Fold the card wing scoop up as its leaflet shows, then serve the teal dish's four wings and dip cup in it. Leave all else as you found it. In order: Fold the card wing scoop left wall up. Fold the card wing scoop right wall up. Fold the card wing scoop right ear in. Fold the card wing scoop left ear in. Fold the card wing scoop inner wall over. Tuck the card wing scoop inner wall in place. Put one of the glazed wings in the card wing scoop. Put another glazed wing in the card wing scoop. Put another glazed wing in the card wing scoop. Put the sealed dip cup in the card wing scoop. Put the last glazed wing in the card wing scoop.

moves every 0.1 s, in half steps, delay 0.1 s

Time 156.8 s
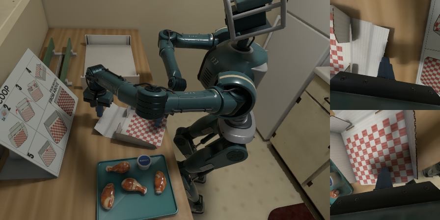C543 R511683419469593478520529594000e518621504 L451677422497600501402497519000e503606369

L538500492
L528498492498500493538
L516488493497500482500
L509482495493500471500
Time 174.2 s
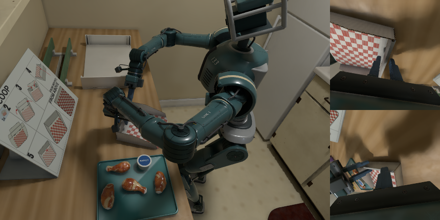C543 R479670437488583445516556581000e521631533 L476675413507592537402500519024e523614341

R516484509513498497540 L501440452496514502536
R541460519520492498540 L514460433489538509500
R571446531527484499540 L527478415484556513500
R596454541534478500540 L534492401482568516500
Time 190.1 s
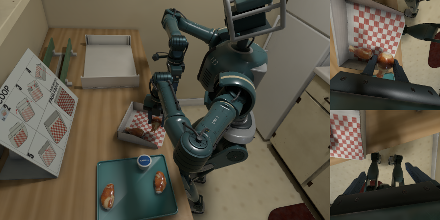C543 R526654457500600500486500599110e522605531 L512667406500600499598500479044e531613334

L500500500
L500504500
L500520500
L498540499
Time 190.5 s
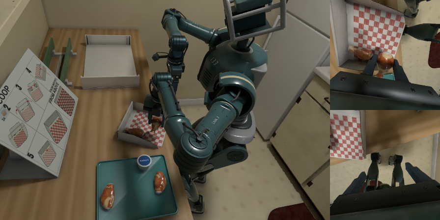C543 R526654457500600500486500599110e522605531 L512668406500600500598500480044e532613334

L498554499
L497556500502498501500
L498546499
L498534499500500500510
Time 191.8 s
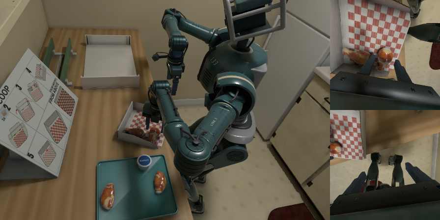C543 R526655457500600500486500599110e522605531 L511673405500600500598500480054e532616334

L507438435501492498500
L513470394501486498500
L519494372500484500500
L520502368498484499500
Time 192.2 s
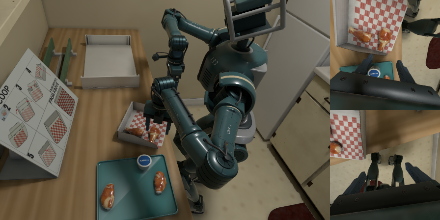C543 R526655457500600500486500599110e522605531 L514662385499600501599501489066e555620324

L519510365498482499500e630548489
L518518366498482499500e619546498
L518522376498484499500e603518505
L517520386498486499500e580494510
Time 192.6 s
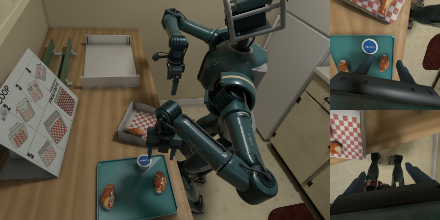C543 R526654457500600500486500599110e522605531 L517665357500600502600500501066e581628322

L514516412498490499500e556490508
L508512441497494500500e529498506
L503506469
hold
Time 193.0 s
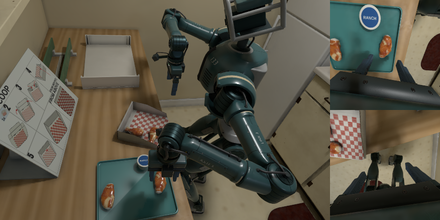C543 R526654457500600500486500599110e522605531 L519667343500600501600500507066e589627323

hold
hold
hold
L496512517
L491526532500502500500
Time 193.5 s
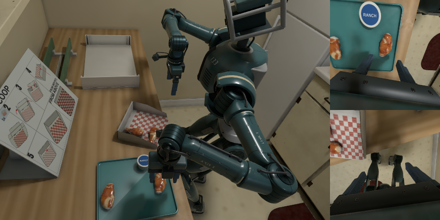C543 R526654457500600500486500599110e522605531 L519668343500600500600500507066e590627323

L491540529
L495552519
L497552510
L500544506500500500497
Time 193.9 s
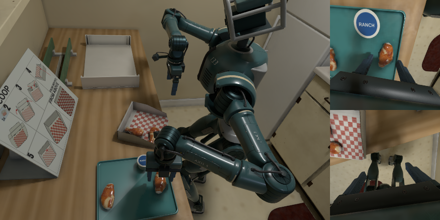C543 R526654457500600500486500599110e522605531 L517678349500600500600500506066e587626323

L502526501
L503508500500500500497
Le502508501
L500500500500500500497
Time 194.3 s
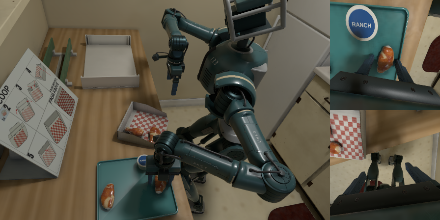C543 R526655457500600500486500599110e522605531 L518682349500600500600500506060e587625323

L500500500
L500500500500500500497
hold
L500500500500500500497
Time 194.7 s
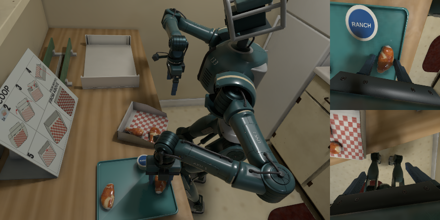C543 R526654457500600500486500599110e522605531 L518682349500600500600500506054e587626323

hold
L500500500500500500497
hold
L500500500500500500497
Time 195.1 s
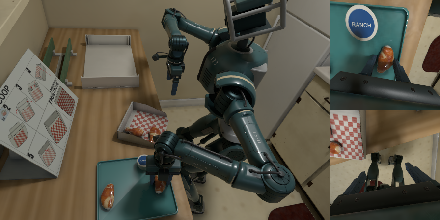C543 R526654457500600500486500599110e522605531 L518682349500600500600500506048e587626323

hold
L500500500500500500497
hold
L500500500500500500497
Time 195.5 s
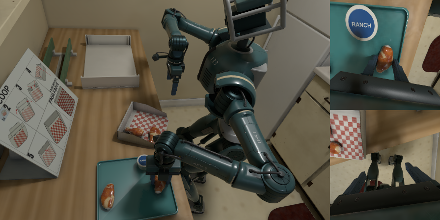C543 R526655457500600500486500599110e522605531 L518682349500600500600500506042e587626323

hold
L500500500500500500497
hold
L500500500500500500497
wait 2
L500478500
L500454500500504500500
L498432506500518500500
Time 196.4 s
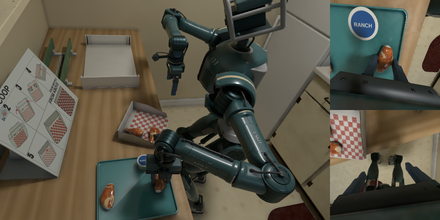C543 R526655457500600500486500599110e522605531 L518678349500600500600500506041e587626323

L493422520500534500500
L482448558500552500500
L470482595500564500500
L463498613498568499500
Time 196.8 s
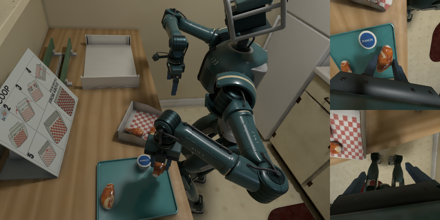C543 R526654457500600500486500599110e522605531 L515666358500600500597500475041e581625322

L464502614500568500500
L466502612501568498500
L467502614501568498500
L465502617500568500500e372476544
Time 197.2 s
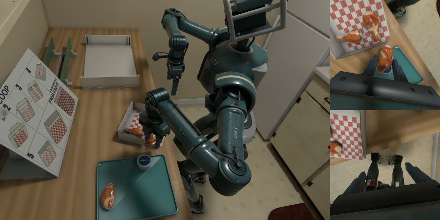C543 R526654457500600500486500599110e522605531 L507666386501600499566499425041e548619326

L464502614502568501500e378476555
R500500500 L463500613502568501500e384476570
L464502614501568498500e389480582
L466500609500564500500
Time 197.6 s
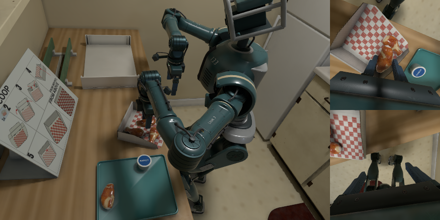C543 R526655457500600500486500599110e522605531 L500667408500600500527499404041e528615336

L468502601502560501500
L474502580502548501500
L481500557502534501500
L490500531502518501500
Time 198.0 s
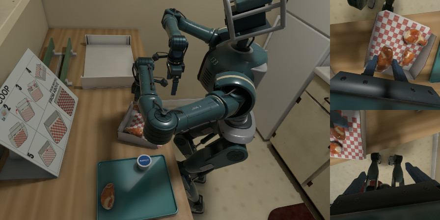C543 R526654457500600500486500599110e522605531 L495667428500600500486500401041e510613354

hold
hold
hold
hold
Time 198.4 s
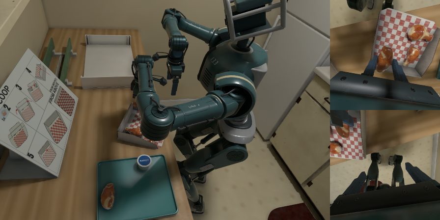C543 R526654457500600500486500599110e522605531 L494667431500600500481500402041e508613358

hold
L498500499
L498498499
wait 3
L506520500
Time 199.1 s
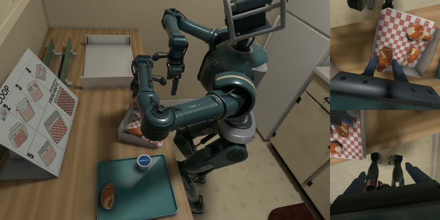C543 R526654457500600500486500599110e522605531 L494667431500600500481500402041e508613358

L512540502
L509554502498502499500
L503556503e497518500
L500548500500500500500
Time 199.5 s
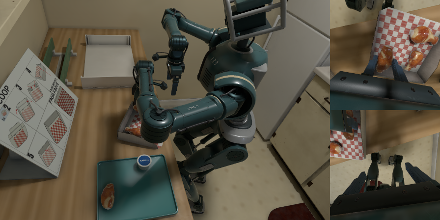C543 R526654457500600500486500599110e522606531 L495676431501600499480500402041e508618358

L498534499502500501510
L500518500
L500506500500500500500
hold
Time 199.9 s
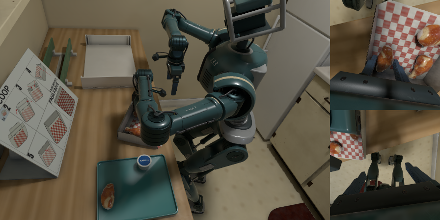C543 R526654457500600500486500599110e522606531 L495682431500600500480500402050e508620358

hold
hold
L500468500
L500436500
L501416493500498500500
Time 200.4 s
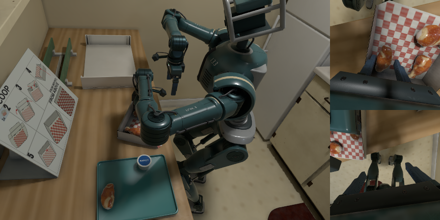C543 R526654457500600500486500599110e522606531 L495677431500600500480500402051e508617358

L502414478500492500528
L505440444500464500500e538472451
L508472410500434500500
L511492387500420500500
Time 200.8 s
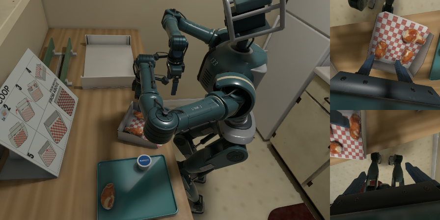C543 R526654457500600500486500599110e522606531 L496663425500600500492500400061e512612352

L512500377498416499500
L510502376498416499500
L512506374500416500500
L512512377499416502500
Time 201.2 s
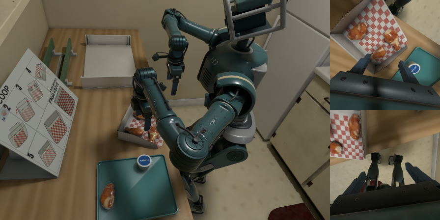C543 R526655457500600500486500599110e522605531 L498662399500600500553500415079e532615333

L514516378497416500500
L511516384498422499500
L510514398500432500500
L507512423499448502500
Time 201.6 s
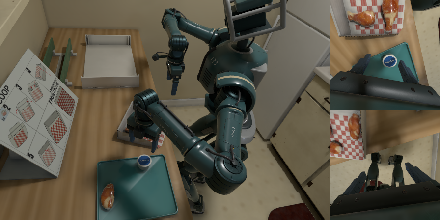C543 R526654457500600500486500599110e522605531 L500665372500600500593500462079e555620324

L504508449497466500500
L501504474498482499500
hold
hold
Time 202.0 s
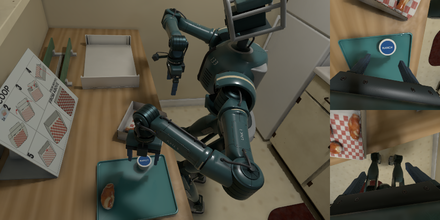C543 R526654457500600500486500599110e522605531 L501667360500600500600500491079e564622322

hold
hold
hold
L502510520
L506522536
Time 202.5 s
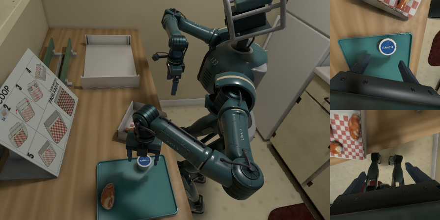C543 R526654457500600500486500599110e522605531 L501667360500600500600500491079e564622322

L504538535502500501500
L503550524
L502552510
L500544503
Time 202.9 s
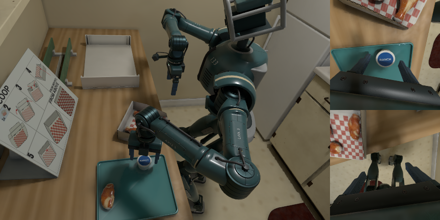C543 R526654457500600500486500599110e522605531 L502676367500600500600500491079e562621322

L500526500
hold
L500500500
L500498500500500500497
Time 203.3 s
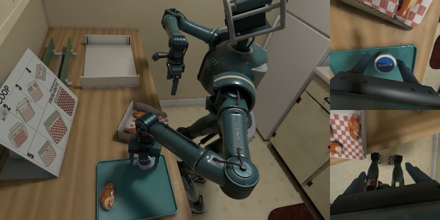C543 R526654457500600500486500599110e522605531 L502681367500600500600500491079e562622322

hold
L500500500500500500497
hold
L500500500500500500497
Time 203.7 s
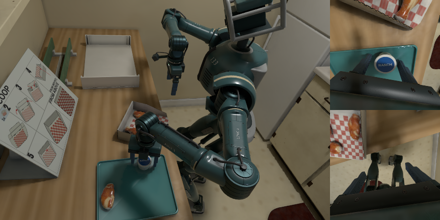C543 R526654457500600500486500599110e522605531 L502681367500600500600500491073e562622322

hold
L500500500500500500497
hold
L500500500500500500497
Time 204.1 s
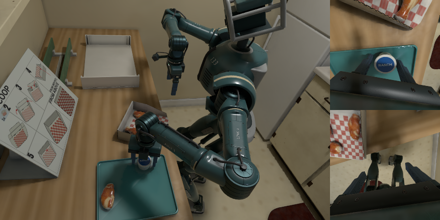C543 R526654457500600500486500599110e522605531 L502681367500600500600500491067e562622322

hold
L500500500500500500497
hold
L500500500500500500497
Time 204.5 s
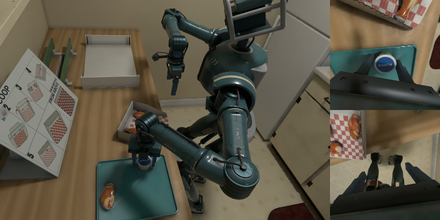C543 R526654457500600500486500599110e522605531 L502681367500600500600500491061e562622322

hold
L500500500500500500497
hold
L500500500500500500497
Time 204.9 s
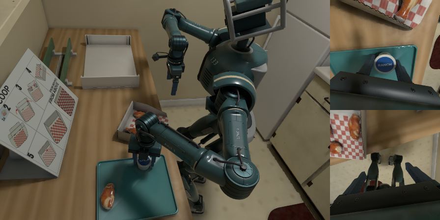C543 R526654457500600500486500599110e522605531 L502681367500600500600500491054e562622322

hold
L500500500500500500497
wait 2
L500476500
L499452502
L496434517499502502500
L492430540500504500500
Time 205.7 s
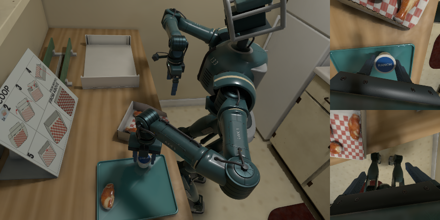C543 R526654457500600500486500599110e522605531 L502676367500600500600500491054e562621322

L485454577500506500500
Re500502500 L480486608500506500500e400480529
L480502624500506500500
L478502623499506502500
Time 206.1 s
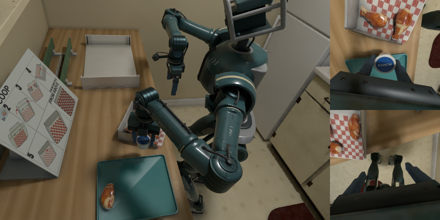C543 R526654457500600500486500599110e522605531 L499666383500600500599500487054e547619326

L481504620500506500500
L479502613501506498500
L485502592
L490502565502504501500e452486548
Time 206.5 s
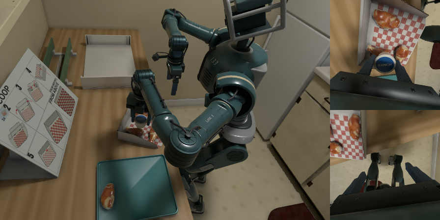C543 R526654457500600500486500599110e522606531 L495666409500600499598500482054e523614341

L493502533e478488523
L497500510e494498508
hold
hold
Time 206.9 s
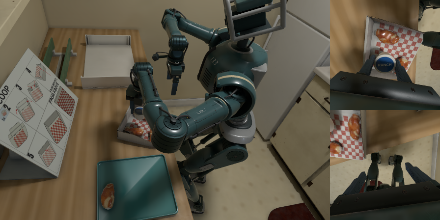C543 R526654457500600500486500599110e522606531 L494667418500600500598500480054e516613347

L498518499
L497538500
L497550500
L496554502
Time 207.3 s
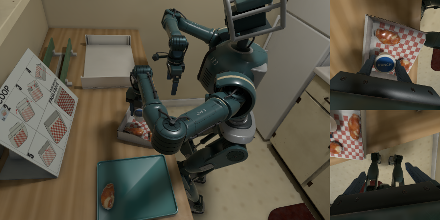C543 R526654457500600500486500599110e522606531 L493671418500600500598500480054e516614347

L497544503
L499532502500500500510
L500516500
hold
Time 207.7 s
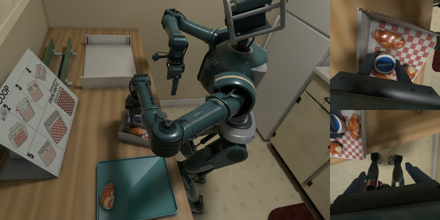C543 R526654457500600500486500599110e522606531 L493681418500600500598500481054e515619348

L500500500
hold
hold
L500468500
L498436499
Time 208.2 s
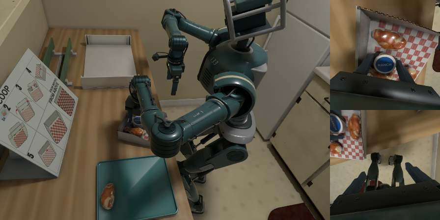C543 R526654457500600500486500599110e522606531 L493681418500600500598500481064e515619348

L499416489e511462493
L496416471500498500504
L487444432500494500500
L481476392498488499500
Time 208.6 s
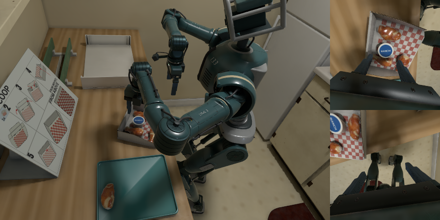C543 R526654457500600500486500599110e522606531 L492663414499600500598501481068e518612345

L478494374498486499500
L477500369500488500500
L477502369500488500500
L477504369498488499500
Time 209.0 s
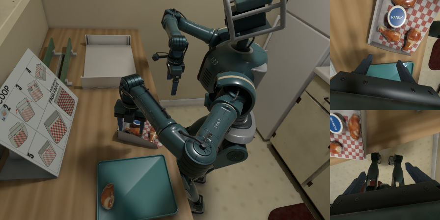C543 R526654457500600500486500599110e522606531 L486662382500600501600500492068e538617330

L476508367498486499500
L476512370500486500500
L477514369499488502500
L477514371497488500500
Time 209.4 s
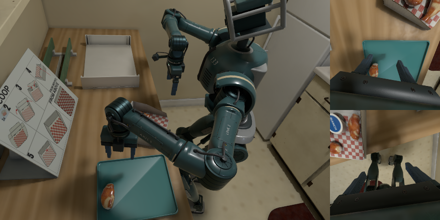C543 R526654457500600500486500599110e522606531 L481664357500600501600500501068e547619326

L477512379497488500500
L479512391497490500500
L484510419499492502500
L488506448499494502500
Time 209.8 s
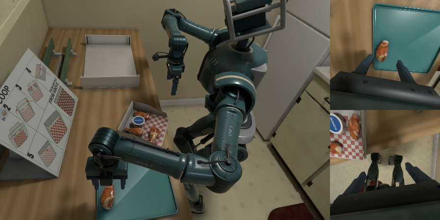C543 R526654457500600500486500599110e522606531 L477666332500600500600500509068e550620325

L493504474
hold
hold
hold
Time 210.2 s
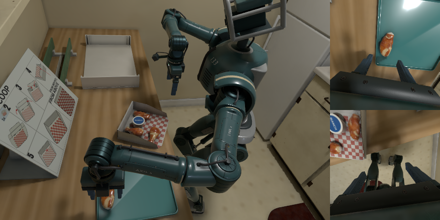C543 R526654457500600500486500599110e522606531 L476667327500600500599500511068e550620325

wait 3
L499500502
hold
L499500502
hold
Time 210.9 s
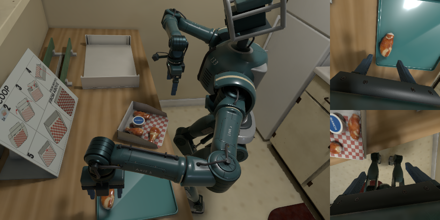C543 R526654457500600500486500599110e522606531 L476667327500600500599500511068e550620325

hold
L497512519501504498496
L496526536501506498500
L494542535500506500500
L496554523500506500500
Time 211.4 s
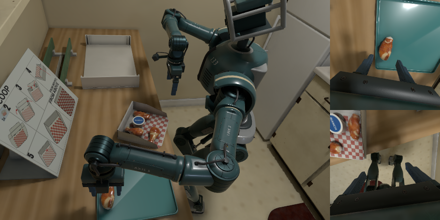C543 R526654457500600500486500599110e522606531 L475670331500600500600500509064e549620325

L498554512
L499546504500500500497
L499526502
L498508499500500500497
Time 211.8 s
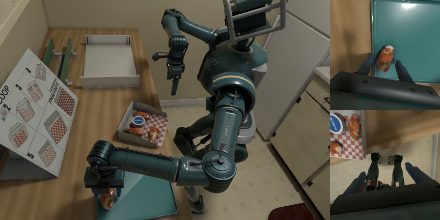C543 R526654457500600500486500599110e522606531 L474681334500600500600500506061e548621326

hold
L500500500500500500497
hold
L500500500500500500497
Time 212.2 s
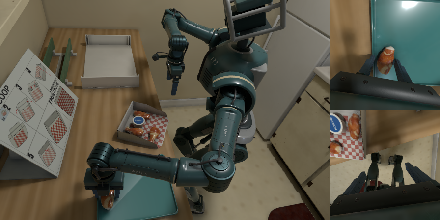C543 R526654457500600500486500599110e522606531 L474682334500600500600500506055e548622326

hold
L500500500500500500497
hold
L500500500500500500497
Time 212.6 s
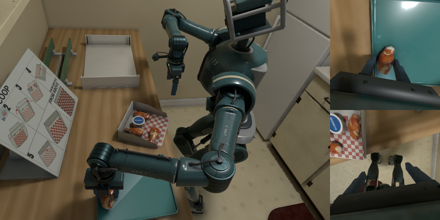C543 R526654457500600500486500599110e522606531 L474682334500600500600500506049e548622326

hold
L500500500500500500497
hold
L500500500500500500497
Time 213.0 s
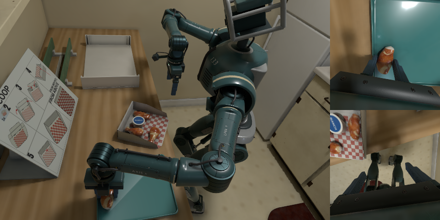C543 R526654457500600500486500599110e522606531 L474682334500600500600500506043e548622326

hold
L500500500500500500497
hold
L500500500500500500497
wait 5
L501498498
hold
hold
